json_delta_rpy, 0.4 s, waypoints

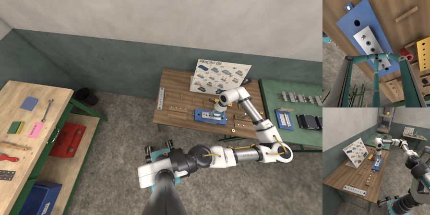R 291 -523 62, -12 -8 -99, 10 -99 6, 9, tips 0 -10 199, 11 6 199, -10 6 199. Base. Camera 133 -26 938, 36 -9 -93, -26 -97 -1

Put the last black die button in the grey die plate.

{"arm": {"position": {"x": 1.9, "y": 1.7, "z": -4.2}, "rotation": {"roll": -4.4, "pitch": 6.0, "yaw": -0.2}, "grip": 0.00, "thumb": {"thumb_x": 0.0, "thumb_y": 7.2, "thumb_z": -3.0}, "index": {"index_x": -8.0, "index_y": -5.3, "index_z": -3.1}, "middle": {"middle_x": 9.2, "middle_y": -5.9, "middle_z": -3.7}}, "base": {"forward": 0.1, "left": 0.6, "turn_left": 0.0}}
